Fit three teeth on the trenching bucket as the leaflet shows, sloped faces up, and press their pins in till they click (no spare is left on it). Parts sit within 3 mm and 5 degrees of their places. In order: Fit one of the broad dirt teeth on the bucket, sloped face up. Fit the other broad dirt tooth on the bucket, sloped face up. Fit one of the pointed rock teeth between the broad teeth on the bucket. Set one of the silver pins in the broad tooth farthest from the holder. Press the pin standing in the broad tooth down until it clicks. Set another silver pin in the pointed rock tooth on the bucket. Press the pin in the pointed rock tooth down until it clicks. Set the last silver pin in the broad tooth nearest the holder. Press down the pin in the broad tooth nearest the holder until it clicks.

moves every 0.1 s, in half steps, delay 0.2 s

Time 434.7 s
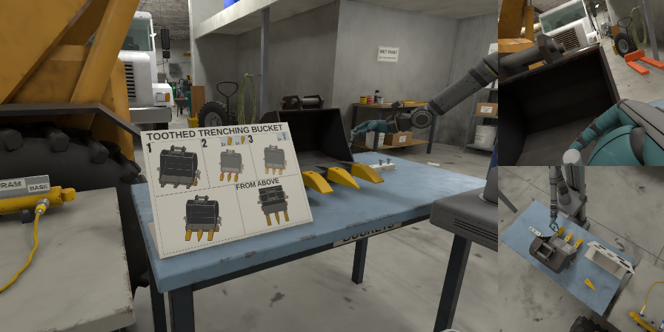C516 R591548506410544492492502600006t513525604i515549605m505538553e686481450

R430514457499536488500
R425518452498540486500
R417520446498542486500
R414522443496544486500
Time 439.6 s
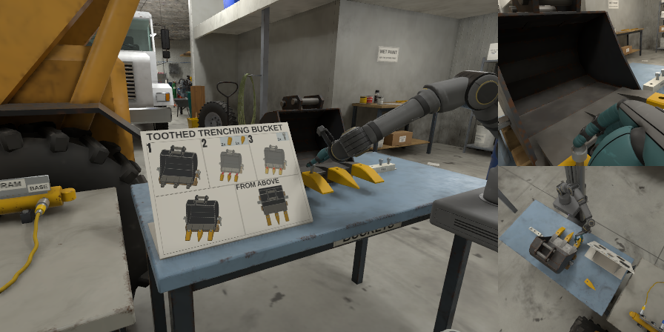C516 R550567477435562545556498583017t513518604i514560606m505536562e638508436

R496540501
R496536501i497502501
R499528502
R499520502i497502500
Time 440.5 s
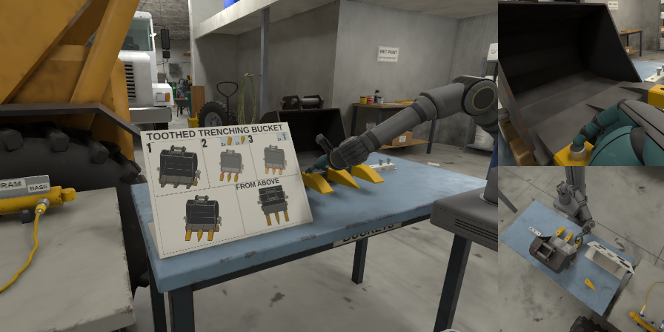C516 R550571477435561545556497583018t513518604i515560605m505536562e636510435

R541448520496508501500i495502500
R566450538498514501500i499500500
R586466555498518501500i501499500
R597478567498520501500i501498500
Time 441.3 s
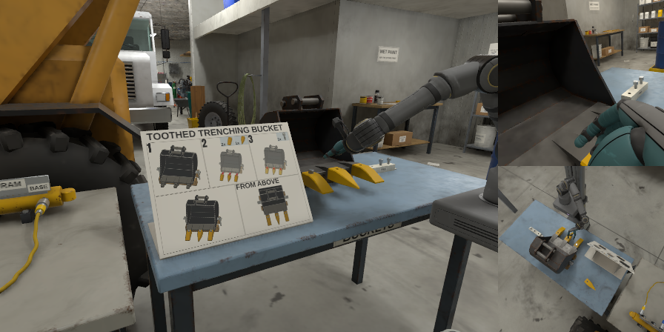C516 R574561492443562554568499573018t513518604i512561605m505536562e651494440

R606486577500524500500
R605490575500524500500
R605498573500522500500
R605510573500522500500
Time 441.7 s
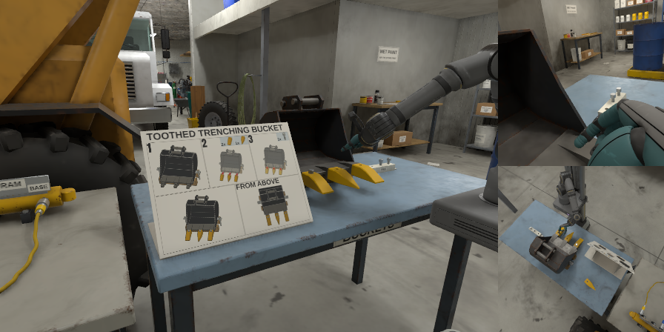C516 R593558506451561562578499563018t513518604i513561606m505536562e660488444

R605520573500522500500
R603528574500522500500
R603530574500522500500
R602532572498522501500
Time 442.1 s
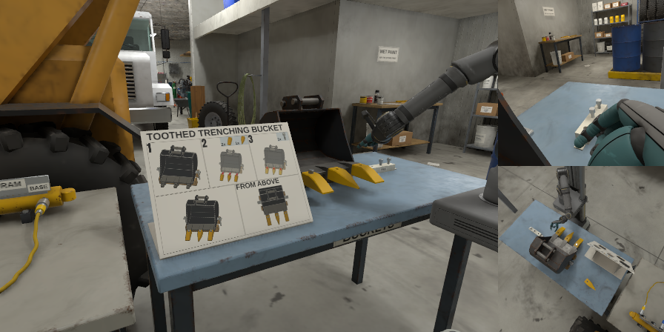C516 R610560518458561567585500553018t513518604i513561606m505536562e666486448

R604532571498522501500
R604532571500522500500
R602532572500520500500e484508519
R596532571500520500500e477514521
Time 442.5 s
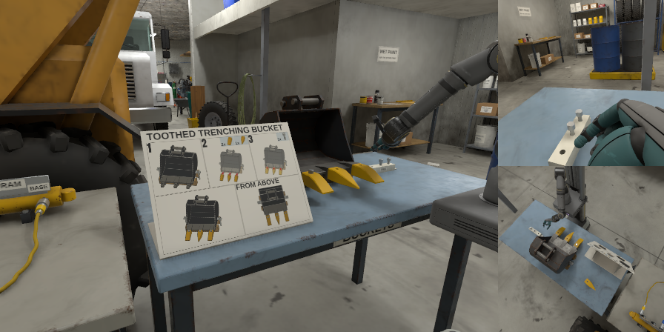C516 R629566531467562572591500541018t513518604i513561606m505536562e666486452

R578538564500516500500
R556542555500512500500
R532530535500508500500
R515514517
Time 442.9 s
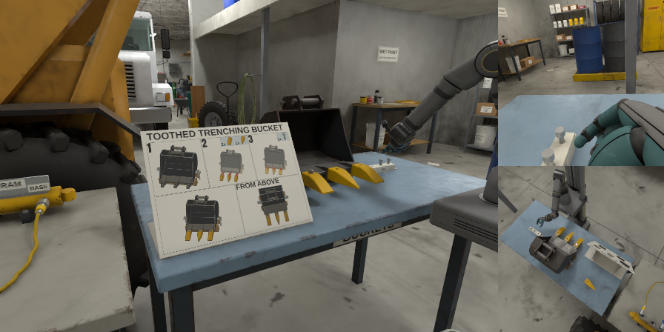C516 R645573543476561575595500530018t513518604i513561606m505536562e661489456

hold
hold
hold
hold
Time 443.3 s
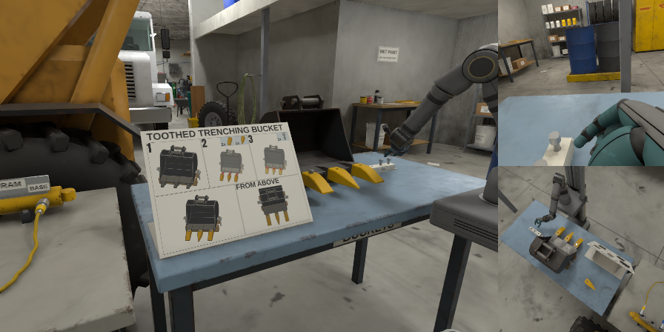C516 R648576547478561576596500528018t513518604i513561606m505536562e659490457

R495514520
R492528539499498498500
R489536551
R490534548
R493528541
R493522535
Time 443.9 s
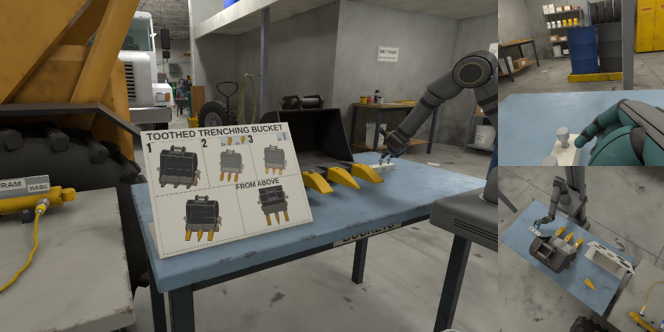C516 R647581553478562576596499528018t513518604i513561606m505536562e652496462

R496512522
hold
hold
hold
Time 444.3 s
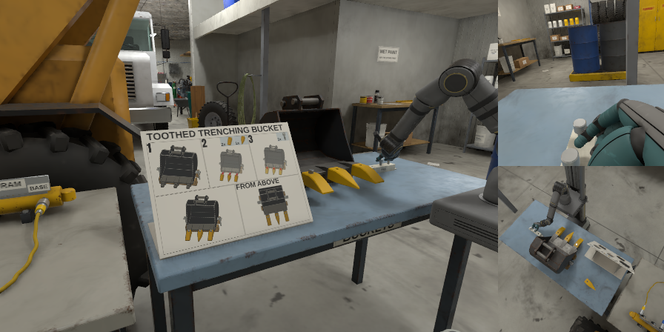C516 R645584559478562576596499529018t513518604i513561606m505536562e649500465

R502500501t500504500i500494500
R502502501
Rt500504500i500494500
Rt500504500i500494500
Ri501494500
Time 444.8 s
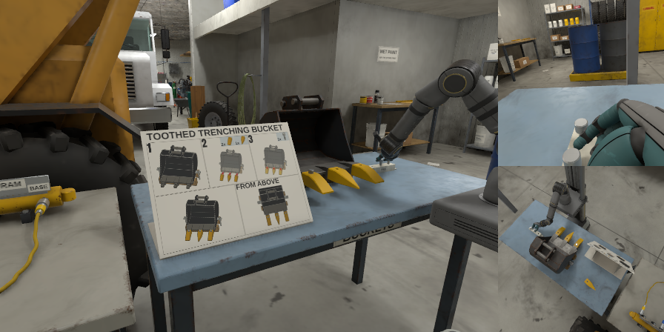C516 R645584559478562576596500529013t513521604i513556606m505536562e649500465

Rt500503500i501494500
Rt500504500i501495500
Rt501505499i501494498
Rt501511497i502488495m500500498
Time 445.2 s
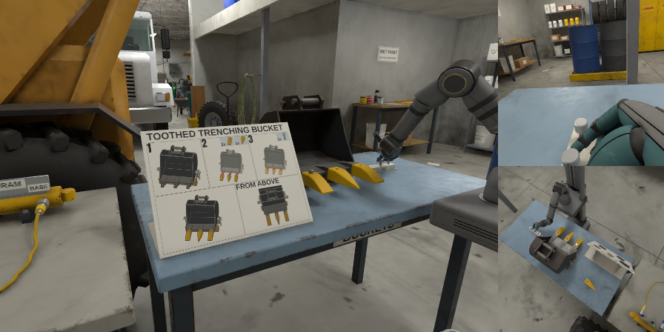C516 R645584559478562576596499529008t513523604i513551606m505536562e649500465

Rt502516495i503483493m500500497
Ri502485494
R500494500t502517495i502484494m500500497
R500468500m500500497
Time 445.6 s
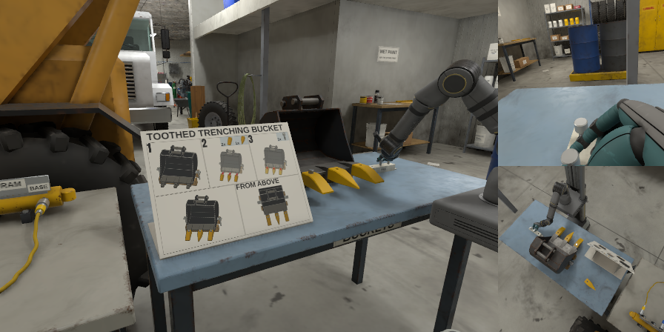C516 R645585559478562576596500529006t513525604i515549605m505536560e649500465

R499442496
R490430480500498500500
R479434460500496500500m500500497
R464448435500494500500
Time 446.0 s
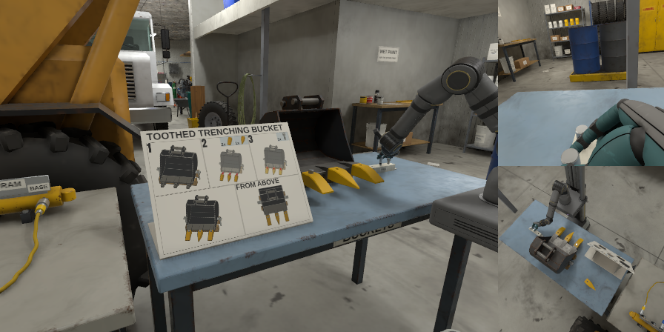C516 R645578558478562575596500529006t513525604i514550606m505537557e654495463

R454460415500492500500
R446468401500490500500
R445468397500488500500m500501499
R442470395500488500500
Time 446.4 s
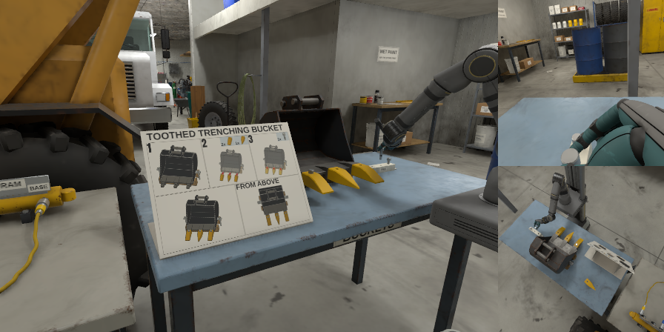C516 R638569545474562575594499533006t513525604i514550606m505537554e663488455

R442470395500488500500
R442472395498490501500
R439472398498490501500
R430476409500488500500
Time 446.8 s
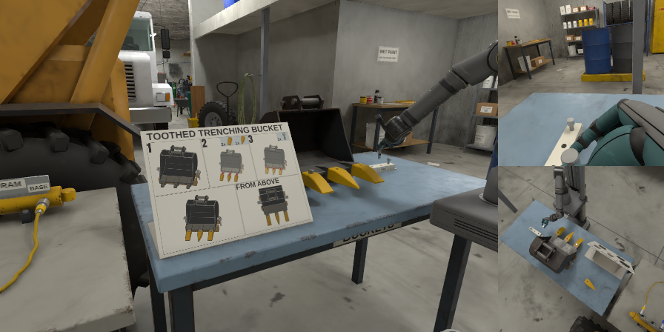C516 R628563526469561572592500540006t513525604i514550606m505538553e670484449

R418480421500488500500
R405488435500488500500
R394494446500486500500e446522477
R387496452500486500500e437528476
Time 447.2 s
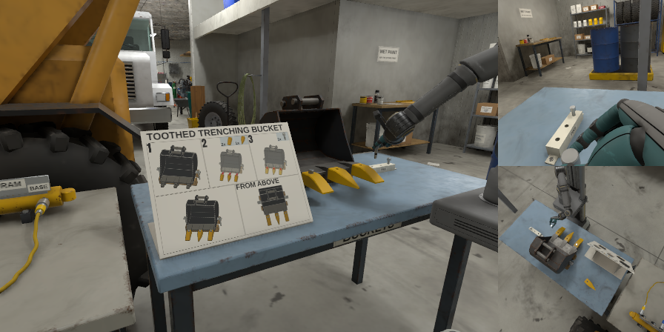C516 R612558508463562570588500547006t513525604i514550606m505538553e668485446

R386496454500486500500
R388496456498486501500
R393502459498486501500
R414514467501488502500
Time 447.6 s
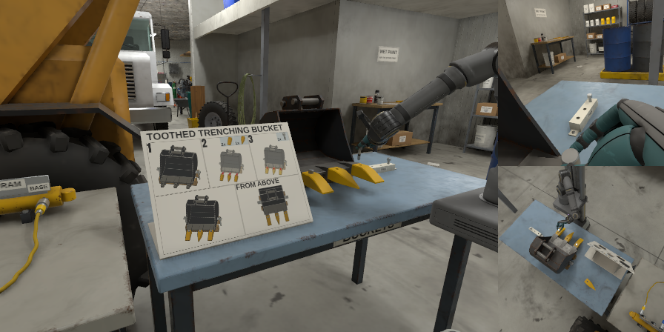C516 R594558500459562567585499553006t513525604i514550606m505538553e656491442

R435524476501490502500
R466520489
R486510495
hold
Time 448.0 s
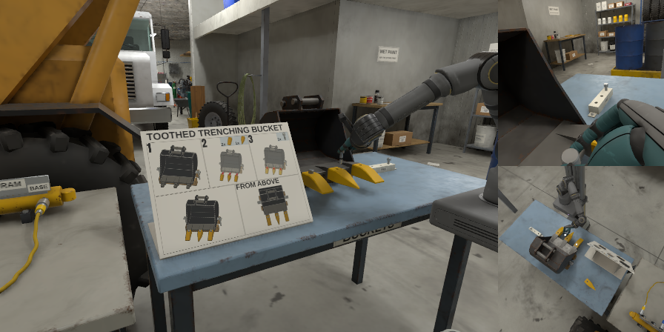C516 R578561494454562564581500559006t513525604i514550606m505538553e648497441

R502500501500498500500
hold
hold
R499508502t503517494m500500499
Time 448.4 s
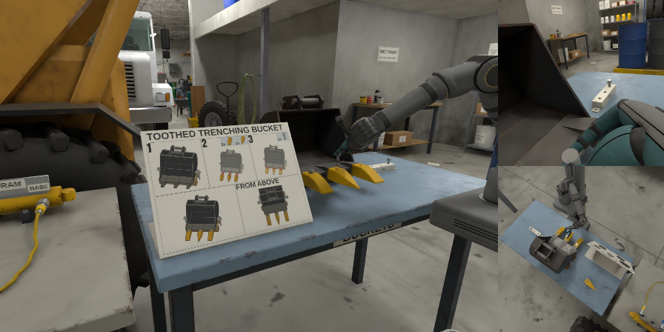C516 R578562493453562563580500559006t513525604i514550606m505538553e648497441

R499516502
R499522502
R501522502
R501516502
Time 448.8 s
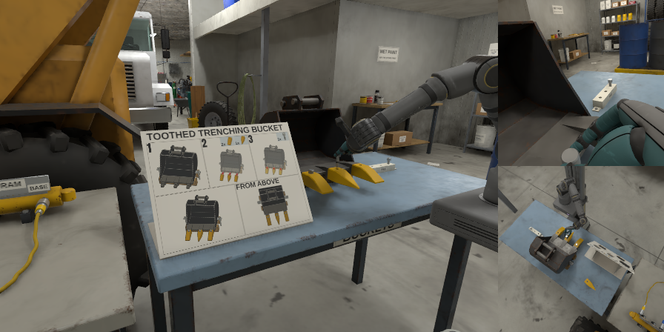C516 R577564493453562563580500560006t514525604i514550606m505538553e646498441

hold
Rt499515495
hold
hold
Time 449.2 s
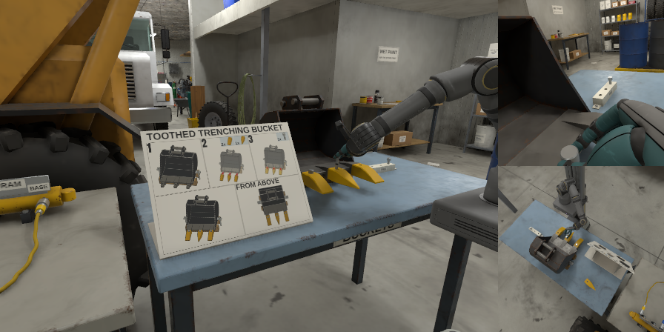C516 R577565493453561564580500560005t516526604i514550606m505538553e646499440

R501498502
R501488502
R501480504
R501476504
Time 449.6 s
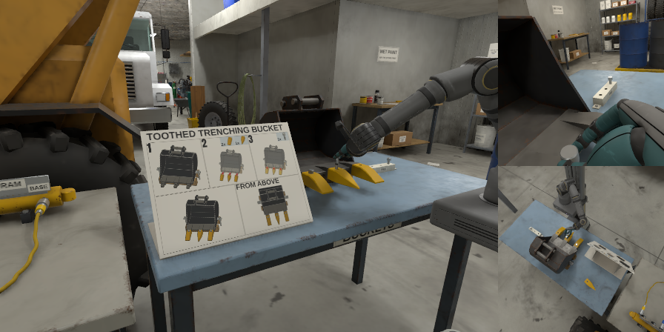C516 R577565493453562563580500560005t516526604i514550606m505538553e646498441

R501480504
hold
hold
hold
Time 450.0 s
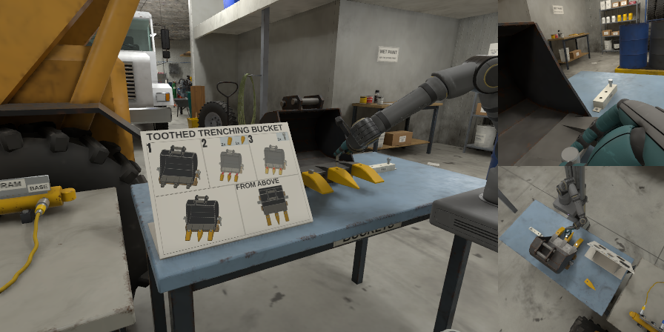C516 R577561494453562563580500560006t514526604i514550606m505538553e647497441

R504506501
R509512502
R509518502
R505518503
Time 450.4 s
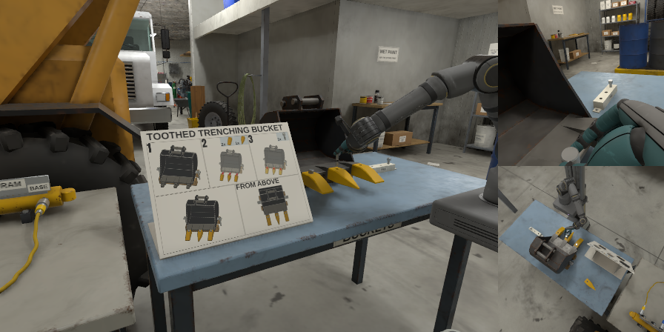C516 R577562494453562563580500560006t514526604i514550606m505538553e647497441

R502520501
R502518501
R502512501
hold
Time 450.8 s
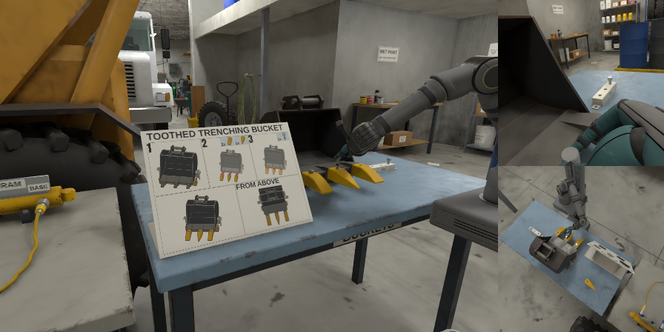C516 R578566494453562563580500560006t514526604i514550606m505538553e646498441

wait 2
R502502501
R501506502
hold
R501502502
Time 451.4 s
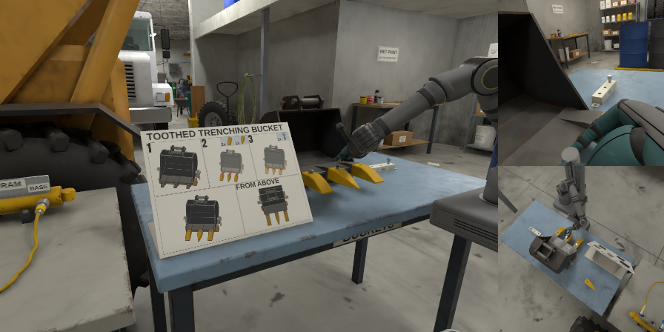C516 R578567494453562563580500560006t514526604i514550606m505538553e646499441

hold
Rt499515495
hold
Rt500511496i502487495
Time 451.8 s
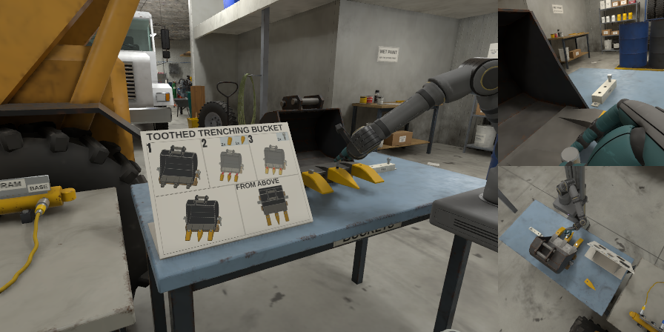C516 R578568494453562563580500560006t514526604i514550606m505538553e646499441

R502500501t500504499i500495499
R502502501t501500500i500501500
Rt501499500i500502500
Rt501498500i500502500
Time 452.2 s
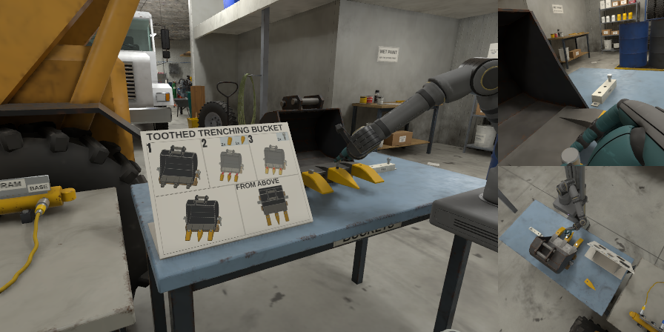C516 R578568494453562563580500560007t514525604i513551606m505538553e646499441

Rt500498500i500502500
Rt500494500i500507499m500500501
Rt499493500i500508499m500500502
Rt499496500m500499507
Ri499503500m500499507
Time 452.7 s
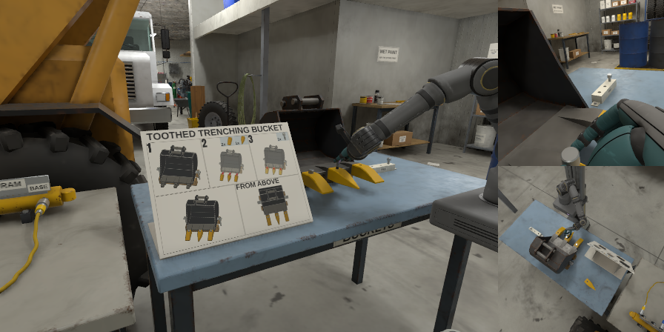C516 R578568494453562563580500560016t514519604i513558605m505538553e645499441

Rm500499506
Rm500500504
R501496502
R501482502
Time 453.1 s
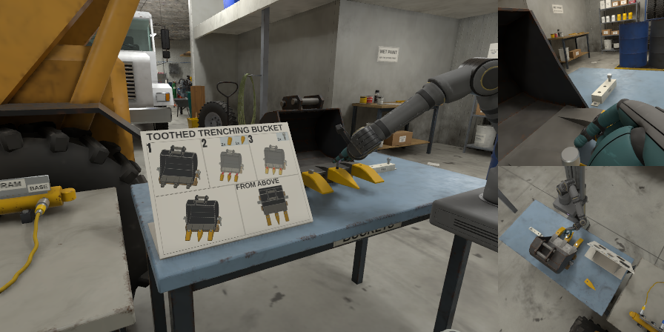C516 R578568494453562563580500560018t513518604i513561605m505536560e645499441

R498468501
R484470488e499500490
R471484477
R471502479
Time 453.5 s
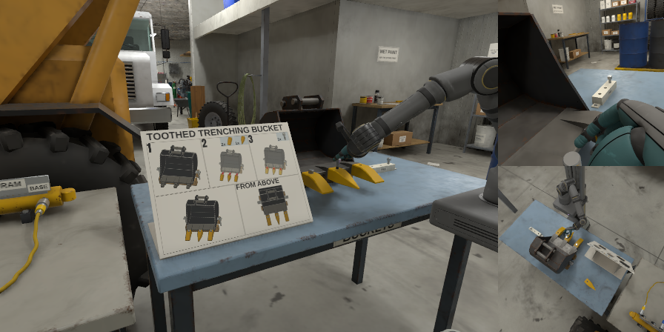C516 R577564493453562563580500560018t513518604i513561605m505536562e646498441

R487512491
R498518501
R501522502
R501528502
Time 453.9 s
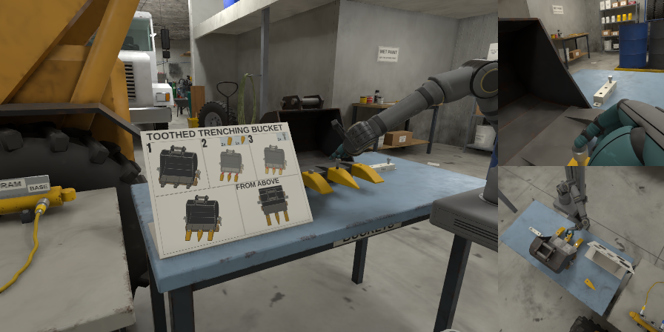C516 R574565490453562563580499560018t513518604i513561605m505536562e644500439

R501528502
R501530502
R499534502
R499538504i498502500
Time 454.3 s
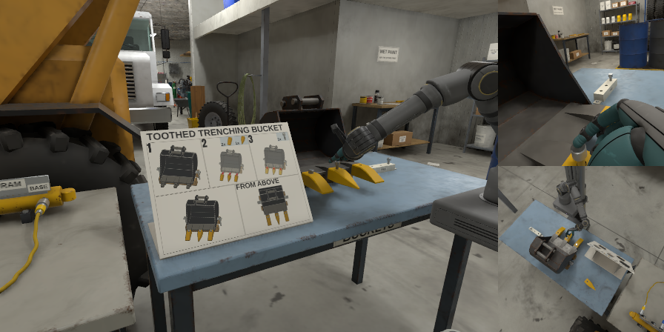C516 R574567490453561564580499560017t513518604i515559605m505536562e642502439

R499536504
R499528504i497503500
Ri496503501
Ri495503501
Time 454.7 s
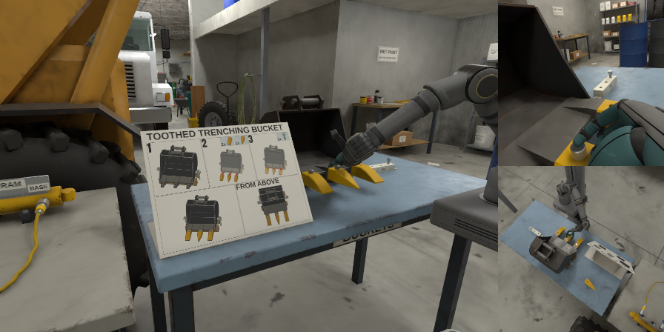C516 R574572490453561564580499559018t513518604i515559605m505536562e641504439

hold
Ri494503501
R499514504
R503492503i494504501
R512468505494502502500
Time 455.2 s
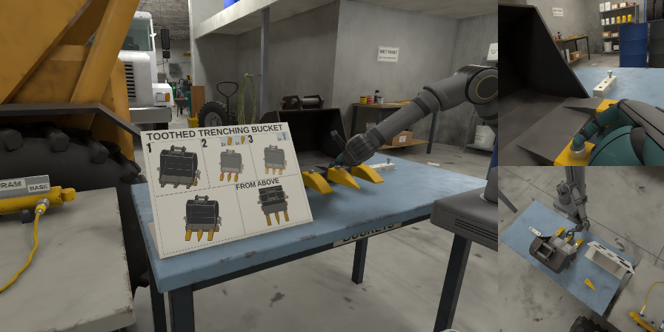C516 R574571490454561565580498559017t513518604i515559605m505536562e641504439

R534454518496508501500i494504500
R557450534499514502500i499500499
R579464553500520500500i501498499
R588474565500522500500
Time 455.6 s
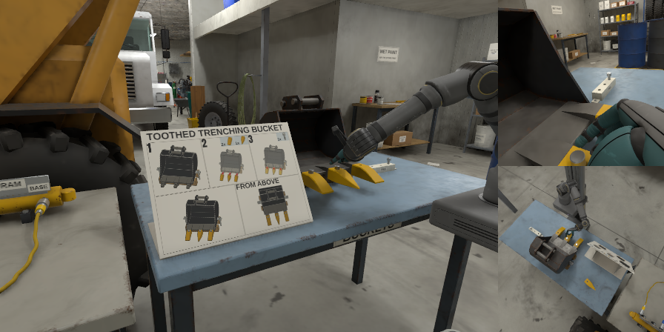C516 R577566492455562565582499558020t513518604i511563606m506536562e646499440

R596480571500524500500
R597482573498526501500i501499500e538472517
R599482575500526500500e535476515
R597484573500526500500
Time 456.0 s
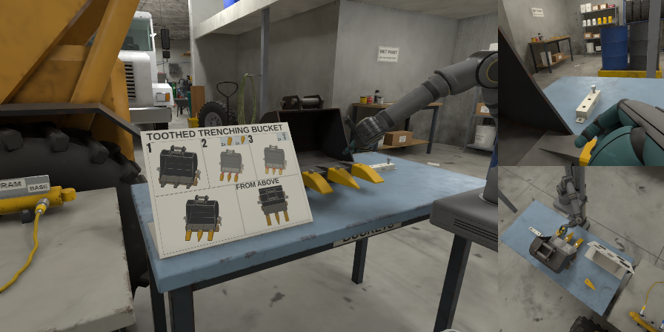C516 R593561503464561570589500546018t513518604i512561605m506536562e653492444

R597488573500526500500
R597496573500526500500
R596510571500524500500
R596522571500524500500
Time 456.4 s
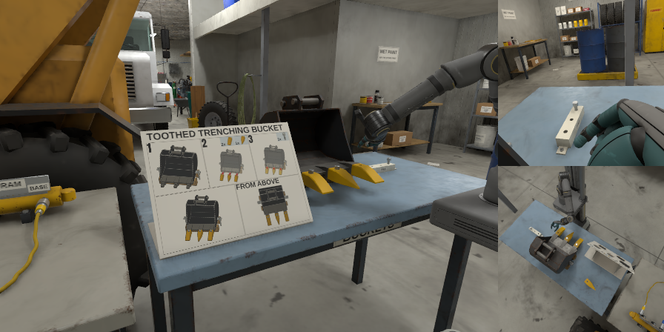C516 R611559517475562575595500531018t513518604i513561606m506536562e659489448

R594530572500524500500
R594534572499524498500
R594536572500524500500
R594536570500524500500e483516528
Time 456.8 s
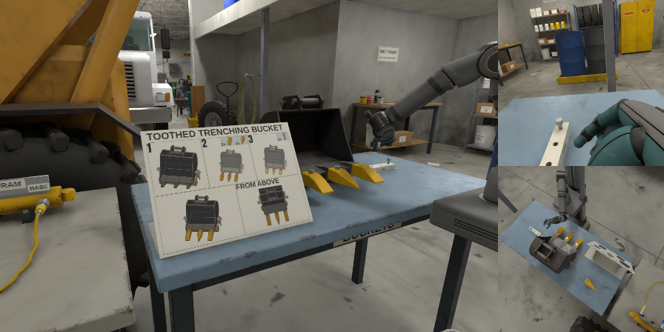C516 R629562530487561578599500516018t513518604i513561606m506536562e660489452

R594536570500524500500e477520531
R587536568500522500500e476524533
R573540563500518500500
R554542554500514500500
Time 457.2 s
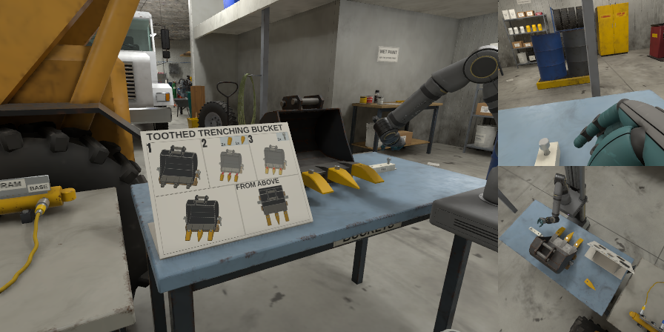C516 R646569543499561579600500501018t513518604i513561606m506536562e656492458

R532530535
hold
hold
hold
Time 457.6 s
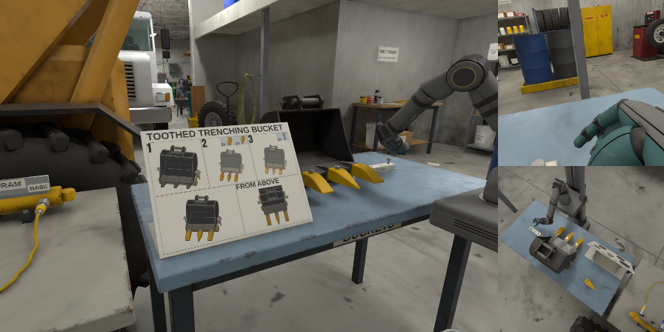C516 R655576552505561579600500493018t513518604i513561606m506536562e652496463

hold
R502514522
R505526540
R506534552
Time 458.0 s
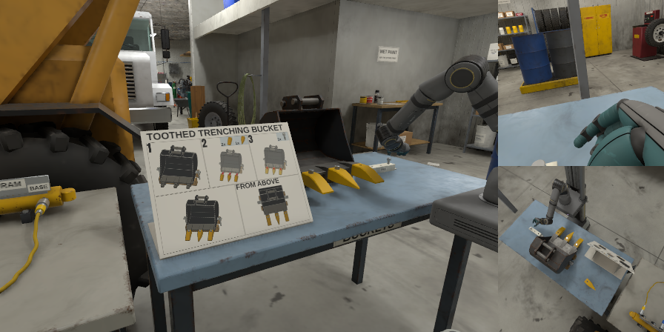C516 R655576552505561579600500493018t513518604i513561606m506536562e652497464

R505532550
R506528544
R506522536
R504514522
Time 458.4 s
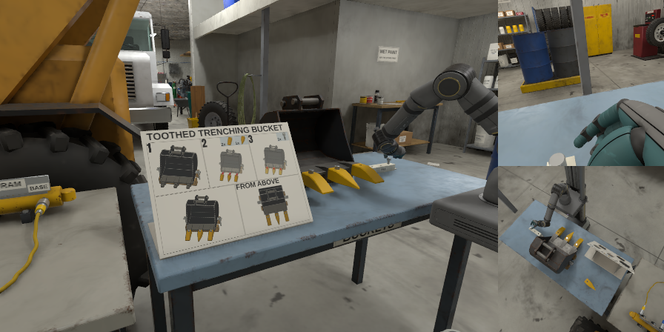C516 R656582561506562579600500493018t513518604i513561606m506536562e648504470

hold
hold
hold
R501500502t500502500i500497500
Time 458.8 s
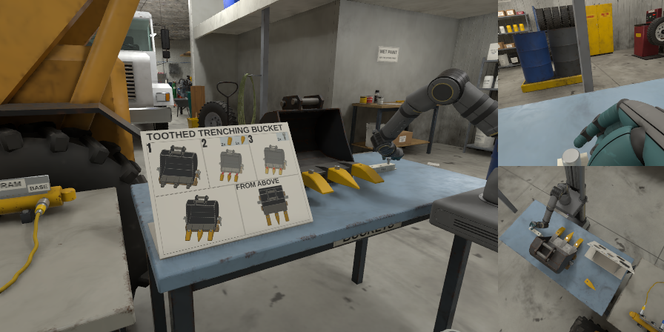C516 R656584564505561579600500493018t513518604i513561606m506536562e647506472

R501502502t500504500i500495500
Ri500495500
Rt499504500i500494500
Rt499503500i500494500
Rt499503500i500494500
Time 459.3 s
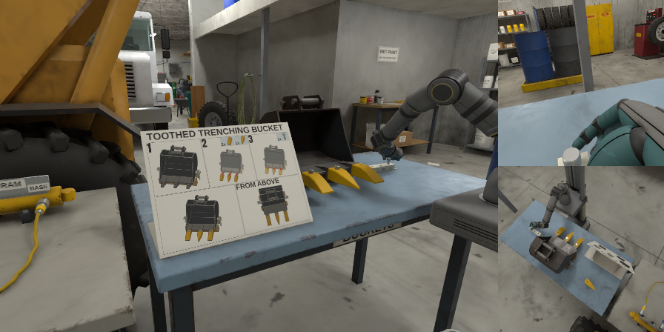C516 R656585564505561579600500493012t513522604i513556606m506536562e647506473

Rt500503500i500494500
Rt500499500i500496500
Rt501505499i501493498
Rt501512497i502488495m500500497
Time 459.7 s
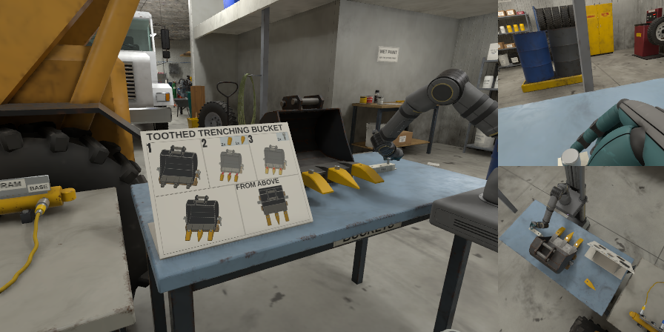C516 R656584564505561579600500493008t512522605i513550606m506536562e647506473

Rt502517495i503485493
R502494499
R502468499t502518494i503485494m500500497
R497438497498498501500t502517495
